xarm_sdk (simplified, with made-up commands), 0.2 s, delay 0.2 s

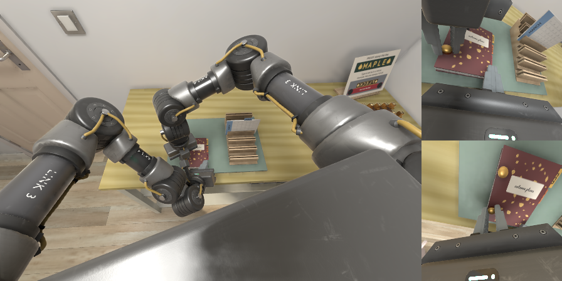R 438 -26 844, 0 0 -100, 17 -99 0, 15. L 384 -100 842, 70 -49 -53, -39 -87 29, 0. Base. Head -20 57. Camera 114 -24 1454, 51 -19 -84, -34 -94 0
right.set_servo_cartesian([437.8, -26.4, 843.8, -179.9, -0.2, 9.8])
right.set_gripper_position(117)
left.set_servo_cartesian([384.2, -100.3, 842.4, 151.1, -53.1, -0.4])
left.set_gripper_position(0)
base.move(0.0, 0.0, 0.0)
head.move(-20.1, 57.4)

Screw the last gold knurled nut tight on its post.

right.set_servo_cartesian([438.0, -26.6, 842.7, -180.0, 0.4, -44.3])
right.set_gripper_position(56)
left.set_servo_cartesian([384.7, -99.9, 838.5, 151.7, -52.5, -1.0])
